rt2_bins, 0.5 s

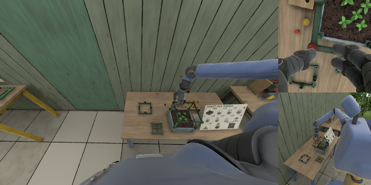R 556 -493 285, 3 -1 -100, -99 13 -3, 28, tips 0 -26 178, 15 24 178, -15 24 178. Base. Camera 130 -27 1035, 63 -15 -76, -23 -97 0

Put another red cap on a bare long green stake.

0 166 130 142 130 127 95 207 128 130 127 128 128 128 128 128 128 128 128 128
